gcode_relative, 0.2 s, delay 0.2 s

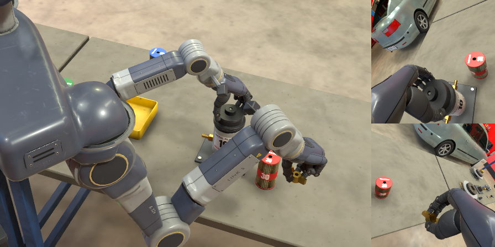R 531 -287 243, 0 0 -100, 99 -12 0, 14, tips 15 32 124, 23 60 125, 6 61 125, -10 43 56, -22 42 51. L 610 18 168, 0 0 -100, -98 22 0, 66, tips 16 -9 125, 21 -89 126, 4 -90 126, -12 -84 122, -28 -86 109. Base. Camera -201 -782 1145, 47 57 -67, 79 -61 4

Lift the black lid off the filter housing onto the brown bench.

T1 G91 G1 X0.0 Y0.0 Z0.0 A0.0 B0.0 C0.0 S0.0
T2 G91 G1 X-0.9 Y6.0 Z34.3 A0.0 B0.0 C0.0 S50.9
